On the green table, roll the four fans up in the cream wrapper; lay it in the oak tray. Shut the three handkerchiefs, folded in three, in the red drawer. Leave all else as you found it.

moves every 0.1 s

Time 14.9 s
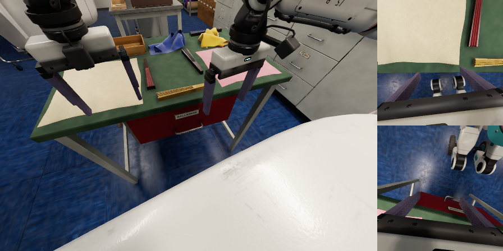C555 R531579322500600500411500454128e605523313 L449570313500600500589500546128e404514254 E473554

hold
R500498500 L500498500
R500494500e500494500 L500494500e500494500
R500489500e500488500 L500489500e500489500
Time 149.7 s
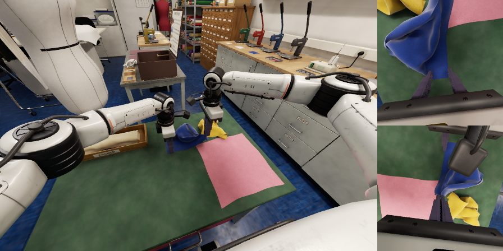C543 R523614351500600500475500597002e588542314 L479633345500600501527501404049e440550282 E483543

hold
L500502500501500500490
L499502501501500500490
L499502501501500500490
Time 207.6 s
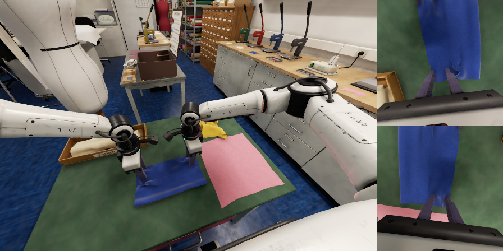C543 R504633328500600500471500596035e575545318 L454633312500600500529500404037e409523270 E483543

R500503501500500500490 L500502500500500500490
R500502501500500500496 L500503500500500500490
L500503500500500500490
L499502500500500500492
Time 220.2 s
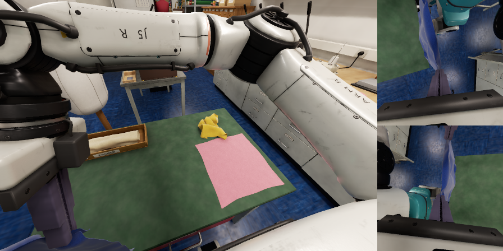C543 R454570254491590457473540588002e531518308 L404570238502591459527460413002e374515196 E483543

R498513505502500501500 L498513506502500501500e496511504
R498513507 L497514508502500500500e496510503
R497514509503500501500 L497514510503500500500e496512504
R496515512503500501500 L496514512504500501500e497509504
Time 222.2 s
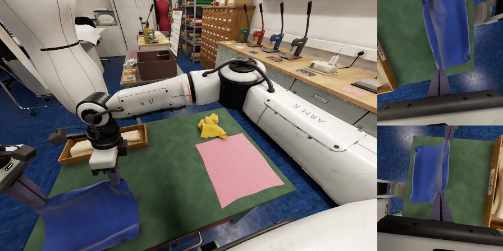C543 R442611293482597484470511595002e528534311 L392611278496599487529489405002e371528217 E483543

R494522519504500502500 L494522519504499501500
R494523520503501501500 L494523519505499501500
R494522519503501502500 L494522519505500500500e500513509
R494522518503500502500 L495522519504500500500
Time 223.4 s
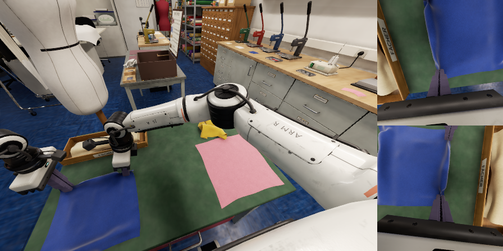C543 R437631310477597493470500596002e524546309 L387631294495600498530500404002e373536228 E483543

hold
R500501500500500499500 L500502500500500499500
R499502500 L500504500501500498500
R499503500500500498500 L500506499501500498500
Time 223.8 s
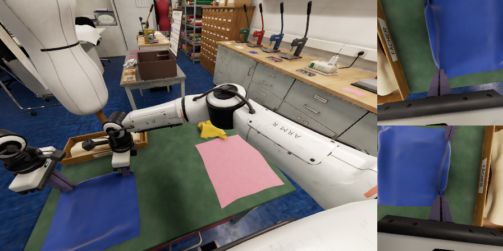C543 R436632310478597493470500596002e523546309 L387631295496600499529500404002e372536227 E483543

R500503500501500498500 L500507498500500497500
R500503500501500498500 L499507497
R499502500 L499505499500500498500
R500501500500500499500
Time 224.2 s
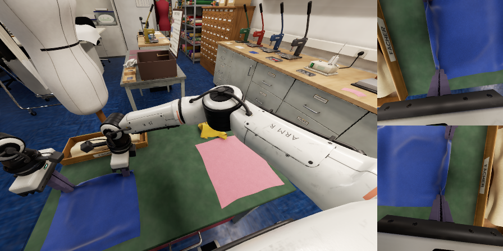C543 R436633310481598494470500596002e522547308 L387633295500600500529500404002e372537227 E483543

R500500501
hold
hold
R499500502500500500507 L499501501500500500510
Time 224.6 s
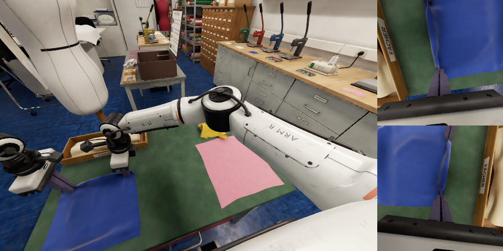C543 R436633310481598494470500596002e521547307 L387633295500600500529500404002e372537227 E483543

R499500504500500500521 L498501504500500500522
R498500506 L498501506
R498500507500500500534 L498501506500500500520
R498500506 L498501507
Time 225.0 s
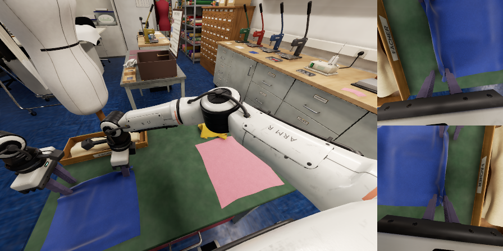C543 R436633313481598494470500596032e520547307 L386634297500600500529500404036e373537228 E483543

R498501506500500500510 L498501507500500500506
R498501505 L499500506
R499500504 L499500505
R499500502
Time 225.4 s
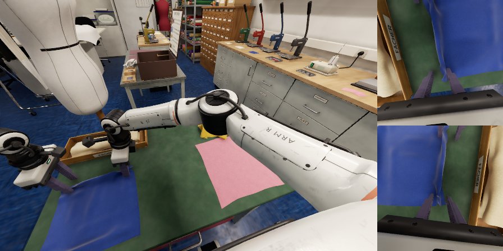C543 R435633315481598494470500596042e519548306 L386634299500600499529499404043e374538231 E483543

hold
hold
hold
R501494501 L500494501
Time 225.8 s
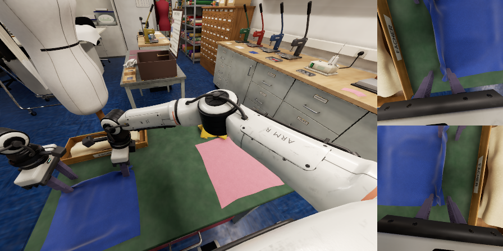C543 R435633315481598494470500596042e519548306 L385634299500600499529499404043e374538231 E483543

R501488502 L500487502
R501484503 L500482503
R501482503 L501482502
R502481503 L501482502
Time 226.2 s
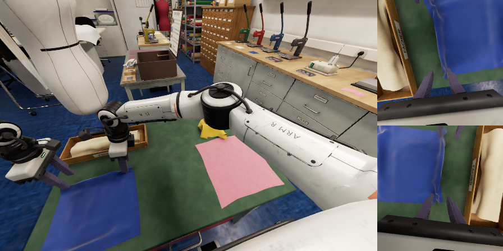C543 R435625316481598494470500596042e520544307 L386626300500600500529500404042e373535230 E483543

R504481504 L502483502
R511481508500500499500 L504484501
R519480512500500498500 L506484501
R527479516501500497500 L508485501
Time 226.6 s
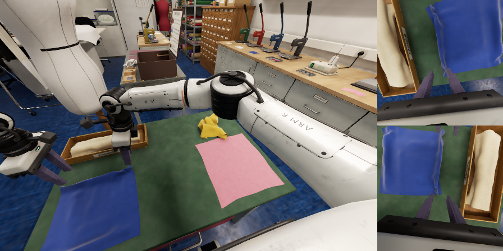C543 R442616320483598495470500596042e525539310 L388618301500600500529500404042e374533229 E483543

R534478519501500496500 L510485502
R540479521501500495500 L512485501e502491502
R544480523501500495500 L513486501e502490501
R546482524501500495500 L513487502
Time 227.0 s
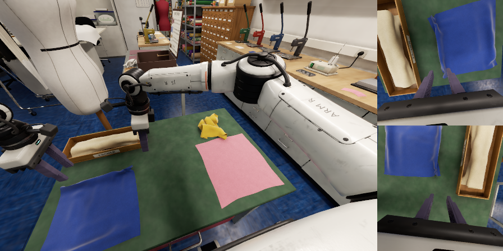C543 R460607330489599497471500596042e538532314 L393612302500600500529500404042e374529230 E483543

R547484524501500495500e531486506 L513489502
R546487524501500496500e532486504 L513490502
R545491524500500496500 L513491502
R543496523500500497500 L513492503
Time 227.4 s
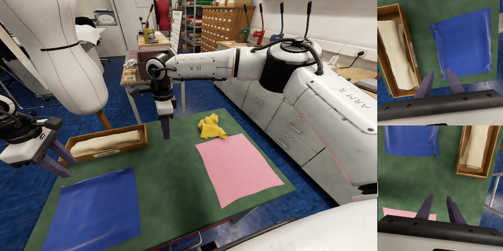C543 R480602341495600498471500596042e552527317 L399607303500600500529500404042e375527232 E483543

R542499523500500498500 L513494503
R543501523501499498500 L514495503
R545501525501500498500 L514496503
R547502526500500498500 L515496503
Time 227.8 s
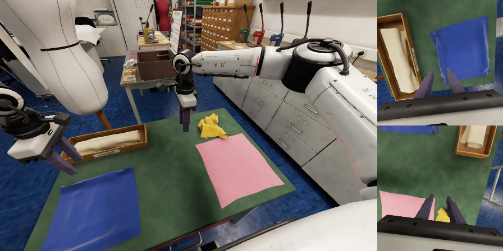C543 R497602350496600499470500595042e566527317 L404606304500600500529500404042e377526235 E483543

R549502526500500498500 L516496503
R549503526 L516496504
R547503526 L515496504
R544502525500500499500e518501496 L515497504
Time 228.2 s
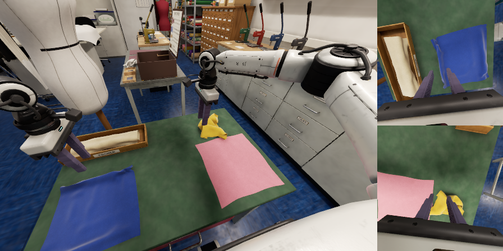C543 R520604363498600499470501595042e578529316 L412603306500600500529500404042e379524239 E483543

R542502524501500498500 L514498503
R538501521 L513498503
R534502518 L511498503
R527502515500500499500 L509498502
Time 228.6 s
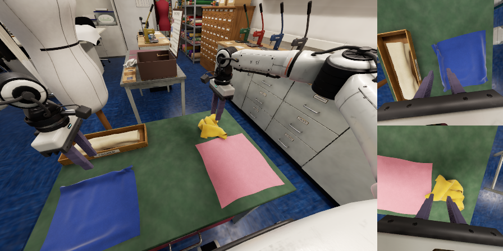C543 R536604372499600499470500595042e584530315 L417602307500600500529500404042e381523242 E483543

R521501511 L507498502
R511500506 L504499501
hold
hold
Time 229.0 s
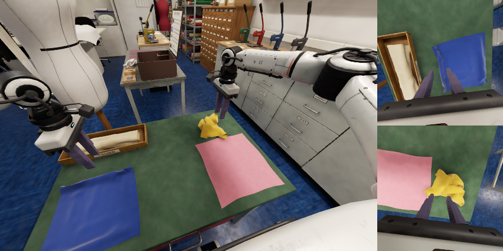C543 R541604375500600499470501595042e585531314 L419602307500600500529500404042e382523243 E483543

R500500500
R500500501
R501501503501497500500
R501503504502493500503
